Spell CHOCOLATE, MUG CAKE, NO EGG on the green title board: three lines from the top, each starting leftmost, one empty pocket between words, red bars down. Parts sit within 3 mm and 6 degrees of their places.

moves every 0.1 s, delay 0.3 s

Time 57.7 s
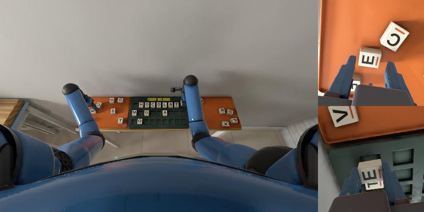C562 R540688361500600500502500400037e549642282 L380691349500600500599500510050e424639282 E500562

hold
hold
hold
R500508500 L501505500
R500516500 L501511500
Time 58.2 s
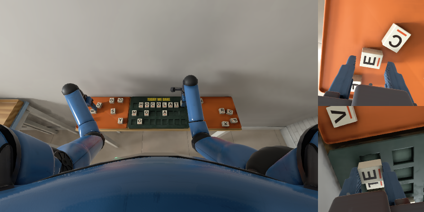C562 R540688361500600500501500400037e549642283 L380691349500600500599500511050e423639282 E500562

R500517500 L501513500
R500513500 L500512500
R500508500 L500508500
R500504499500500500510 L500503500500500500460
L500501500500500500460
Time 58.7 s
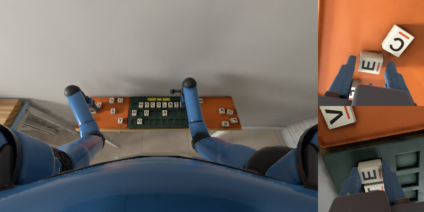C562 R540694361500600500501500400037e549642282 L380696349500600500599500511050e423639282 E500562

L499500500500500500460
R500500500
L500499500500500500460
L500499500500500500490
R500499500 L500498499500500500490
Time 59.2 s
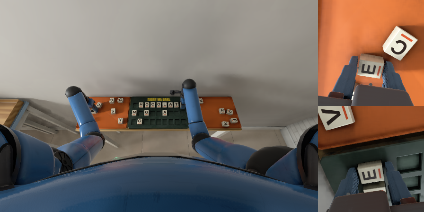C562 R540696361500600500501500400047e549642282 L380697349500600500599500511038e423639282 E500562

R500494500 L500490499500500500490
R500489500 L501482500
R501488500 L503480500
R504489499500498500500 L506481499500502500500
R510492498500496500500 L517487499500506500500
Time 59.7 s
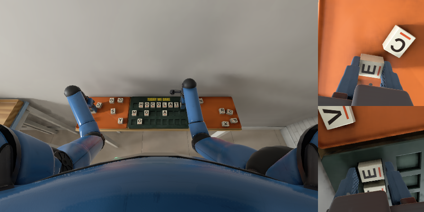C562 R540694361500600500501500400047e549642282 L380694349500600500599500511037e423639282 E500562

R517496497500493500500 L531493499500510500500
R526499496500490500500 L546497499500514500500
R534499496500487500500 L558499498500518500500
R537500495500485500500 L564500498500520499500
R537500495500485500500 L565500498499521499500
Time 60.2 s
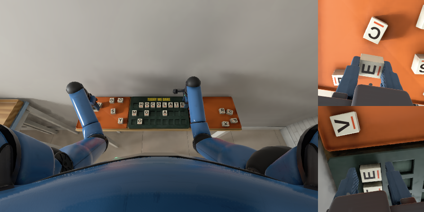C562 R546690360500600500509500400047e550642281 L391687349499600500600501499037e427641280 E500562

R537499495500486500500 L565500498499521499500
R537499495500485499500 L565500498500521499500
R536500495500485499500 L565500497500521499500
R536500495500485500500 L565500498500521499500
R537500495500485500500 L566500498500521499500
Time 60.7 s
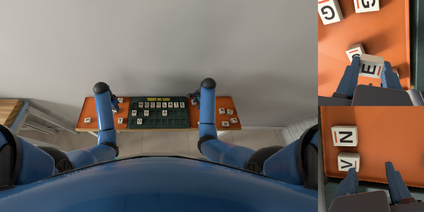C562 R569690357500600500540500408047e557643279 L430687348499600500590501457037e441645270 E500562

R538500495500486499500 L566500498500521499500
R538500495500486499500 L566500499500521499500
R537499495500485500500 L566500499500521499500
R537499495500485500500 L566500498500521499500
R537500495500485499500 L566500498500521499500
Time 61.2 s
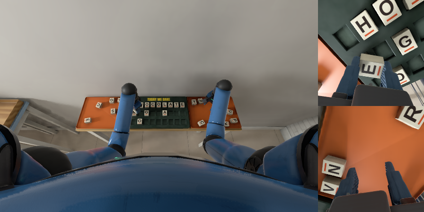C562 R589690355500600500564500423047e563642280 L466687347499600500566500425037e449645271 E500562

R537500495500485499500 L566499499500521499500
R536500495500485500500 L566499499500521500500
R536500495500485500500 L565500499500521500500
R535500496500486499500 L563500499500520499500
R530501496500488499500 L553500499500517499500
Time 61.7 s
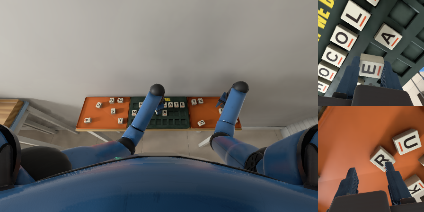C562 R610690352499600500583501445047e571640283 L503687346499600500530500405037e462641278 E500562

R523501497500491500500 L541500500500513499500
R513501498500495500500 L526501500500508499500
R506501499500497499500 L512501500500504499500
L503500500
hold
